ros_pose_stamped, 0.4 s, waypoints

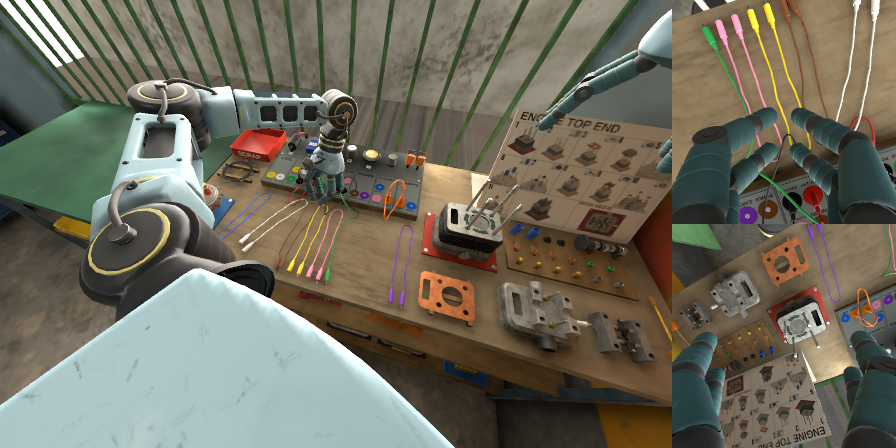R 548 -24 1228, 0 0 -100, 0 100 0, 112, tips 19 -66 131, 19 66 131, -19 66 131, -19 -66 131. L 397 374 939, -34 -4 -94, -12 99 0, 11, tips 19 14 131, 19 -14 131, -19 -14 131, -19 13 131. Base. Head 43 54. Camera 108 52 1400, 43 40 -81, 68 -74 0
right_pose: {position: {x: 0.5479, y: -0.0245, z: 1.2277}, orientation: {x: 0.000, y: -1.000, z: 0.001, w: 0.001}}
right_gripper: {position: 0.1117}
right_thumb: {thumb_x: 0.0186, thumb_y: -0.0659, thumb_z: 0.1312}
right_index: {index_x: 0.0186, index_y: 0.0657, index_z: 0.1312}
right_middle: {middle_x: -0.0186, middle_y: 0.0657, middle_z: 0.1312}
right_ring: {ring_x: -0.0186, ring_y: -0.0657, ring_z: 0.1312}
left_pose: {position: {x: 0.3975, y: 0.3743, z: 0.9385}, orientation: {x: 0.059, y: -0.983, z: 0.009, w: 0.175}}
left_gripper: {position: 0.0109}
left_thumb: {thumb_x: 0.0186, thumb_y: 0.0135, thumb_z: 0.1310}
left_index: {index_x: 0.0186, index_y: -0.0136, index_z: 0.1311}
left_middle: {middle_x: -0.0186, middle_y: -0.0138, middle_z: 0.1311}
left_ring: {ring_x: -0.0186, ring_y: 0.0132, ring_z: 0.1308}
base: {forward: 0.0000, left: 0.0000, turn_left: 0.000}
head: {pan: 0.744, tilt: 0.938}

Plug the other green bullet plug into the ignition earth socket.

right_pose: {position: {x: 0.5479, y: -0.0248, z: 1.2278}, orientation: {x: 0.000, y: -1.000, z: 0.001, w: 0.001}}
left_pose: {position: {x: 0.3184, y: 0.2650, z: 0.9078}, orientation: {x: 0.108, y: -0.901, z: 0.049, w: 0.418}}
left_gripper: {position: 0.0107}
left_thumb: {thumb_x: 0.0186, thumb_y: 0.0137, thumb_z: 0.1311}
left_index: {index_x: 0.0186, index_y: -0.0137, index_z: 0.1311}
left_middle: {middle_x: -0.0186, middle_y: -0.0134, middle_z: 0.1312}
left_ring: {ring_x: -0.0186, ring_y: 0.0131, ring_z: 0.1309}
base: {forward: 0.0000, left: -0.0001, turn_left: 0.000}
